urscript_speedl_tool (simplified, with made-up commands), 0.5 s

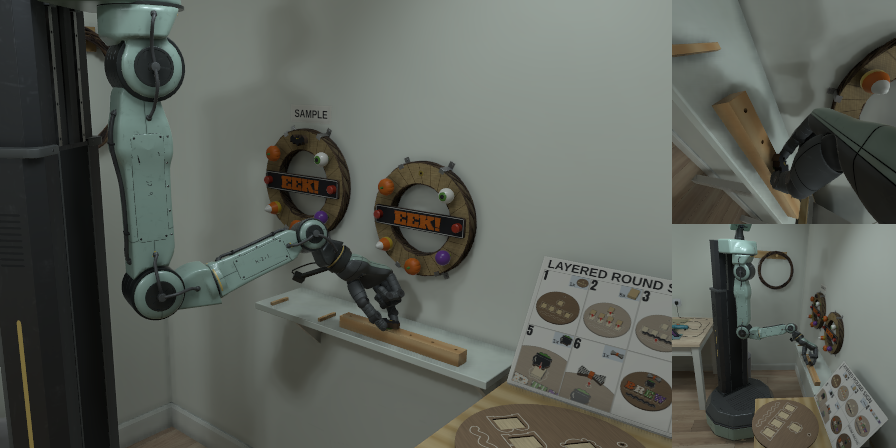R 120 519 1342, 46 79 -41, 67 0 74, 10, tips 20 35 149, 21 77 151, 7 53 89, -14 49 80. Camera 566, 0 22 98, 100 -1 0

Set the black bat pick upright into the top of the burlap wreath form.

speedl(in_tool([-0.011, 0.000, -0.015, 0.00, 0.00, 0.00]), a=5)
rq_move(255)
set_thumb([0.002, 0.015, -0.005])
set_index([0.002, -0.016, -0.005])
set_middle([0.002, 0.000, -0.008])
set_ring([0.000, 0.000, -0.008])
